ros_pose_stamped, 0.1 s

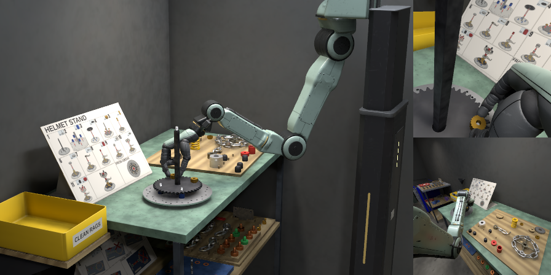R 486 474 65, -11 33 -94, 91 41 3, 8, tips 18 36 148, 21 76 149, 8 52 86, -13 48 77. Camera -607 2163 763, 47 -84 -27, -87 -49 0
pose: {position: {x: 0.4862, y: 0.4736, z: 0.0652}, orientation: {x: -0.533, y: -0.828, z: -0.109, w: 0.136}}
gripper: {position: 0.0084}
thumb: {thumb_x: 0.0184, thumb_y: 0.0363, thumb_z: 0.1480}
index: {index_x: 0.0209, index_y: 0.0756, index_z: 0.1493}
middle: {middle_x: 0.0082, middle_y: 0.0521, middle_z: 0.0862}
ring: {ring_x: -0.0135, ring_y: 0.0483, ring_z: 0.0770}

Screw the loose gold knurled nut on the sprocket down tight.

pose: {position: {x: 0.4857, y: 0.4739, z: 0.0640}, orientation: {x: -0.599, y: -0.782, z: -0.119, w: 0.127}}
gripper: {position: 0.0000}
thumb: {thumb_x: 0.0212, thumb_y: 0.0599, thumb_z: 0.1400}
index: {index_x: 0.0248, index_y: 0.0531, index_z: 0.1412}
middle: {middle_x: 0.0082, middle_y: 0.0521, middle_z: 0.0825}
ring: {ring_x: -0.0134, ring_y: 0.0487, ring_z: 0.0736}
